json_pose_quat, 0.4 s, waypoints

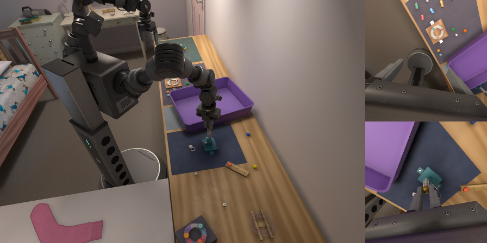R 197 -607 130, 0 0 -100, 13 -99 0, 16. L 457 -16 368, 0 0 -100, 0 -100 0, 110. Base. Camera -482 -1016 926, 55 47 -69, 59 -81 -8
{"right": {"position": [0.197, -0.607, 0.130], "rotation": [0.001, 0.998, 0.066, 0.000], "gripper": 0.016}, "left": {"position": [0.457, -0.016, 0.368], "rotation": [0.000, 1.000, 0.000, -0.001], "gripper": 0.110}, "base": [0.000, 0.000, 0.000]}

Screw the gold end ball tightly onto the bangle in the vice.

{"right": {"rotation": [0.000, 0.924, -0.384, 0.000], "gripper": 0.000}}
